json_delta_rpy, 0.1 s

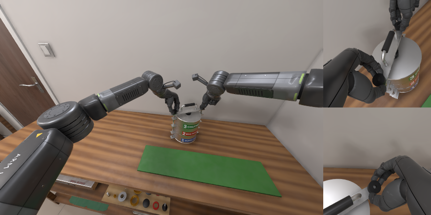R 640 -246 216, 15 19 -97, 78 -62 0, 21, tips 14 28 124, 24 65 125, 6 64 125, -9 40 58, -21 40 53. L 598 -76 215, -15 -20 -97, -83 56 1, 22, tips 15 -28 124, 24 -64 126, 7 -66 125, -10 -41 57, -21 -41 52. Base. Head -1 29. Camera 118 -3 552, 84 -1 -55, -1 -100 0

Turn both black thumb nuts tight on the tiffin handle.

{"right": {"position": {"x": -0.2, "y": 1.1, "z": 0.1}, "rotation": {"roll": -0.4, "pitch": 0.0, "yaw": -6.0}, "grip": 0.07, "thumb": {"thumb_x": -0.1, "thumb_y": -1.4, "thumb_z": 1.1}}, "left": {"position": {"x": 0.1, "y": -0.3, "z": 0.4}, "rotation": {"roll": -0.1, "pitch": 0.0, "yaw": -6.2}, "grip": 0.08, "thumb": {"thumb_x": -0.1, "thumb_y": 2.3, "thumb_z": 0.0}, "index": {"index_x": -0.2, "index_y": -1.1, "index_z": 0.1}, "middle": {"middle_x": 0.1, "middle_y": -1.1, "middle_z": 0.1}, "ring": {"ring_x": -1.0, "ring_y": -0.7, "ring_z": -0.4}, "little": {"little_x": -0.3, "little_y": -0.9, "little_z": -1.0}}}
